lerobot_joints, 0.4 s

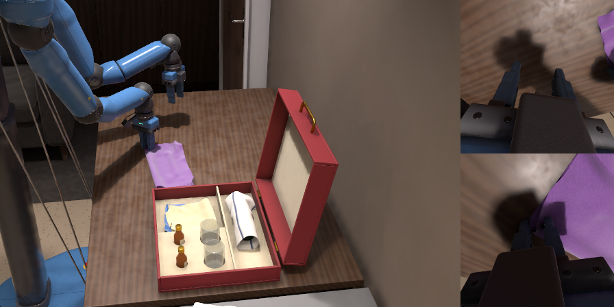R joints -55 23 59 -2 -82 8, 363 182 13, 3 -1 -100, 74 -67 3, 22. L joints 18 11 99 1 -106 -55, 488 341 132, 5 0 -100, -61 -79 -3, 49. Torso joints 771. Base. Camera 347 -1741 1172, 15 83 -53, 99 -16 1
{"right_j1.pos": -55.4, "right_j2.pos": 23.3, "right_j3.pos": 58.8, "right_j4.pos": -1.8, "right_j5.pos": -81.8, "right_j6.pos": 7.5, "right_grip.pos": 23, "left_j1.pos": 17.7, "left_j2.pos": 10.7, "left_j3.pos": 98.5, "left_j4.pos": 1.1, "left_j5.pos": -106.4, "left_j6.pos": -55.0, "left_grip.pos": 52, "t1.pos": 771.1, "forward.pos": 0.0, "left.pos": 0.0, "turn_left.pos": 0.0}

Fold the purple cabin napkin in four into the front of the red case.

{"right_j1.pos": -55.1, "right_j2.pos": 23.3, "right_j3.pos": 58.1, "right_j4.pos": -1.9, "right_j5.pos": -81.2, "right_j6.pos": 7.0, "right_grip.pos": 13, "left_j1.pos": 17.7, "left_j2.pos": 10.8, "left_j3.pos": 98.4, "left_j4.pos": 1.1, "left_j5.pos": -106.4, "left_j6.pos": -55.0, "left_grip.pos": 52, "t1.pos": 770.8, "forward.pos": -0.1, "left.pos": 0.1, "turn_left.pos": 0.0}
